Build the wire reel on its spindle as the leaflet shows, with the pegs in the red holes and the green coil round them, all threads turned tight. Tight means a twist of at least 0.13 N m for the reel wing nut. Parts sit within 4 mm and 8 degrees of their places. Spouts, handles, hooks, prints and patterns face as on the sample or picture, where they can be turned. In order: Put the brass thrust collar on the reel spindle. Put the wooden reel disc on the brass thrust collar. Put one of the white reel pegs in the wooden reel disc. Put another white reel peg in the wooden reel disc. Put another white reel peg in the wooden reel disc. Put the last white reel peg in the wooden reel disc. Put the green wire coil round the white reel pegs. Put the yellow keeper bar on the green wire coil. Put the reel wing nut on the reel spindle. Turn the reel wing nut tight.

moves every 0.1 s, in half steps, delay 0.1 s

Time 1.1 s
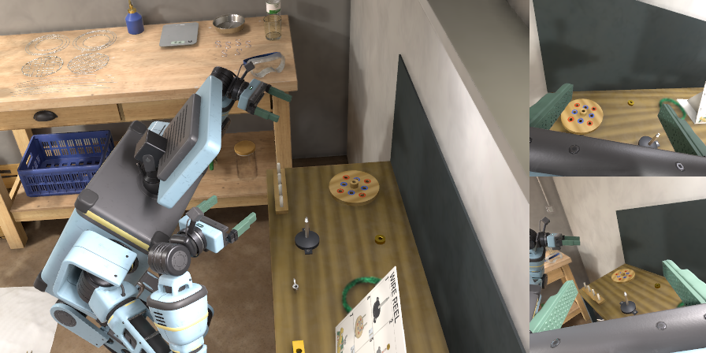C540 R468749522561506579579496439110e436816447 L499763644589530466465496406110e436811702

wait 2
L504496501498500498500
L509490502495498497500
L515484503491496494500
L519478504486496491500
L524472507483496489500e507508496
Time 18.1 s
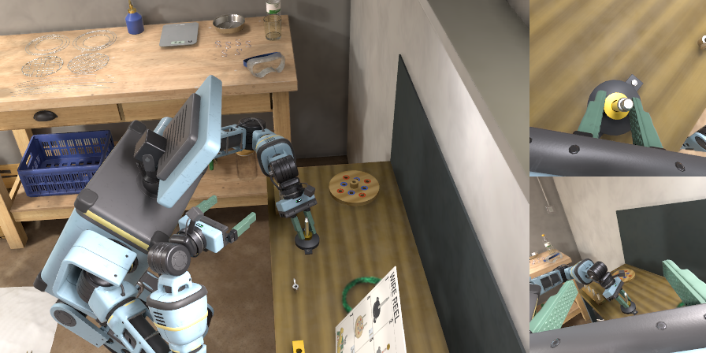C540 R468749522561506579579496439110e436816447 L511840585527583452413500450031e470810682

L500506500502500502529
L500504500
hold
hold
hold
hold
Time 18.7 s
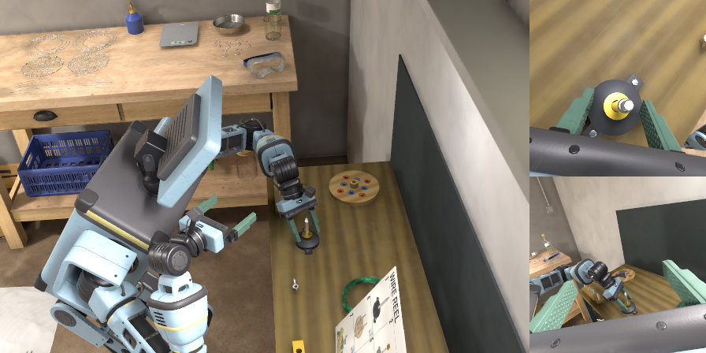C540 R468749522561506579579496439110e436816447 L511840585527584453413500450060e470810682

hold
L499488504500498500500
L496472511500496500500
L496454528500492500500e492468520
L497440546500486500500
L508436566500482502500
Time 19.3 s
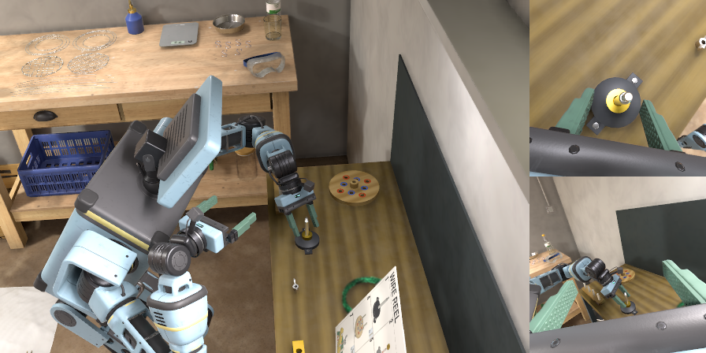C540 R468749522561506579579496439110e436816447 L510834588529584454415500447060e470806684

L522440577500482502500
L540456583502482502500
L553472587503482503496
L563486585503482503500
L566496582502480502500
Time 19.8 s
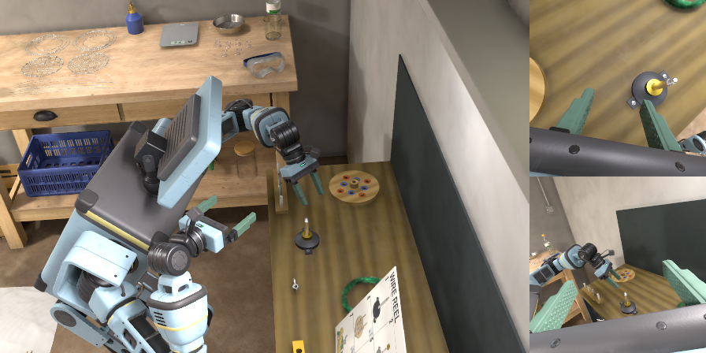C540 R468749522561506579579496439110e436816447 L518821609534585461425499433060e461797693

L568506580502480502500
L570512581502480502500
L570520579502480502500
L568526578502480500500e500498500
L560530571502482500500
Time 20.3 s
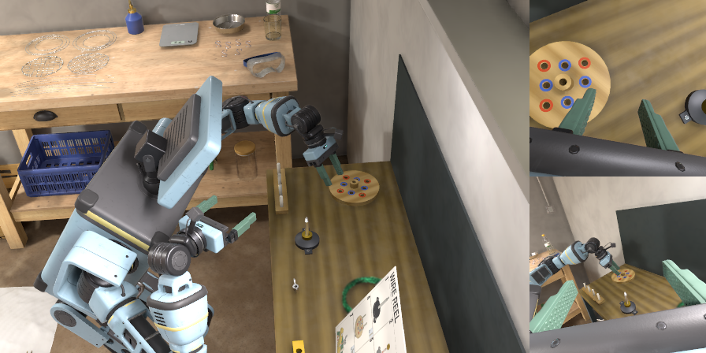C540 R468749522561506579579496439110e436816447 L535822629538587468437499422056e459796695

L551528565502484500500
L534524546502488502500
L520518528
L509510514502496500500
hold
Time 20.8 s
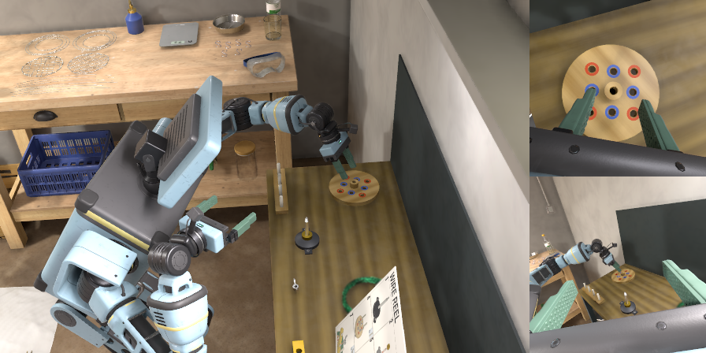C540 R468749522561506579579496439110e436816447 L549830645541588475449499414056e460797694

hold
hold
L507508494
L516518488
L521534485
